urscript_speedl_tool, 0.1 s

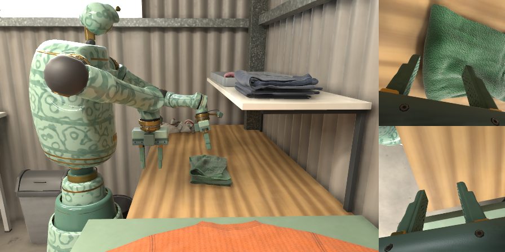R -123 338 876, 1 100 1, 100 -1 2, 43. L 88 395 1254, 20 96 -21, -2 -21 -98, 62. Base. Camera 1229, 0 23 97, 100 0 0

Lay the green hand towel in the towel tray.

speedl(in_tool([0.000, 0.000, 0.000, 0.00, 0.00, 0.00]), a=5) # right
rq_move(155) # right
speedl(in_tool([-0.018, -0.003, 0.067, 0.08, -0.10, 0.00]), a=5) # left
rq_move(112) # left
set_base([0.000, 0.000, 0.00])
